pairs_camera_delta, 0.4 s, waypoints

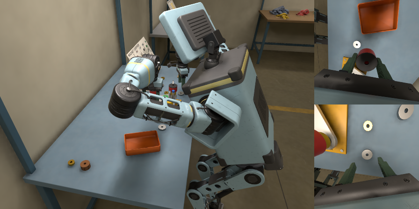R 164 -143 1441, 2 83 55, -19 -54 82, 65. L -30 -19 1082, 1 83 56, -98 -10 16, 54. Base. Camera 774, -1 -83 -56

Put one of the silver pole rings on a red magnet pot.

R: position x=+2 y=+35 z=+22 rotation rx=+0.1 ry=+0.0 rz=+0.1 | L: position x=+60 y=-63 z=+53 rotation rx=+0.2 ry=+0.1 rz=-0.1 grip=-12 | base forward=+0 left=+0 turn_left=+0.0
